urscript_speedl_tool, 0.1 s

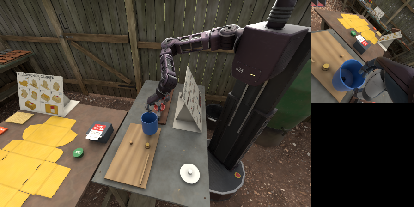R -20 554 585, 11 99 -3, -99 11 12, 34, tips 13 16 104, 20 63 105, 5 62 105, -8 34 56, -18 33 50. Base. Camera 758, -2 65 76, 100 3 0

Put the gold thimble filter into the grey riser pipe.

speedl(in_tool([0.246, 0.088, 0.029, -0.21, -0.32, -0.30]), a=5)
rq_move(147)
set_thumb([0.000, 0.000, 0.000])
set_index([0.000, 0.000, 0.000])
set_middle([0.000, 0.000, 0.000])
set_ring([0.000, 0.000, 0.000])
set_little([0.000, 0.000, 0.000])
set_base([0.000, 0.000, 0.00])
